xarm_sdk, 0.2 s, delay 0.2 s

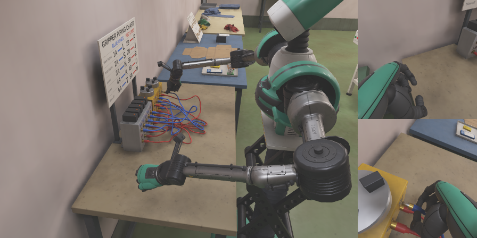R 564 -459 100, 33 21 -92, -4 -97 -24, 0, tips 17 35 105, 19 57 108, 7 45 63, -10 43 56, -22 42 51. L 436 325 180, -1 -50 -87, -100 3 -1, 13, tips 18 -28 106, 17 -67 108, 6 -43 74, -10 -40 66, -22 -39 60. Base. Camera 240 951 818, 15 -84 -53, -98 -18 0
right.set_servo_cartesian([564.1, -459.4, 99.9, -165.7, -18.3, -6.9])
right.set_gripper_position(3)
right.move_thumb(17.0, 35.4, 105.3)
right.move_index(18.5, 56.8, 108.3)
right.move_middle(6.6, 44.7, 62.6)
right.move_ring(-10.0, 43.3, 56.0)
right.move_little(-21.9, 41.8, 51.1)
left.set_servo_cartesian([435.7, 324.6, 179.7, -179.6, -30.0, -91.7])
left.set_gripper_position(112)
left.move_thumb(17.7, -27.5, 106.4)
left.move_index(17.2, -67.2, 107.7)
left.move_middle(6.1, -43.2, 74.3)
left.move_ring(-9.9, -40.3, 65.9)
left.move_little(-21.5, -39.4, 59.7)
base.move(0.0, 0.0, 0.0)

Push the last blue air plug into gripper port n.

right.set_servo_cartesian([575.7, -459.8, 102.3, -165.4, -23.1, -10.2])
right.set_gripper_position(0)
right.move_thumb(19.0, 55.4, 94.3)
right.move_index(23.5, 35.8, 91.3)
right.move_middle(6.6, 44.7, 62.7)
right.move_ring(-10.5, 42.9, 55.6)
right.move_little(-21.5, 41.8, 51.2)
left.set_servo_cartesian([435.9, 324.7, 179.7, -179.6, -30.0, -91.7])
left.set_gripper_position(115)
left.move_thumb(17.7, -27.6, 106.4)
left.move_index(16.8, -67.4, 107.9)
left.move_middle(6.0, -43.2, 74.7)
left.move_ring(-9.9, -40.3, 65.7)
left.move_little(-21.3, -39.5, 59.7)
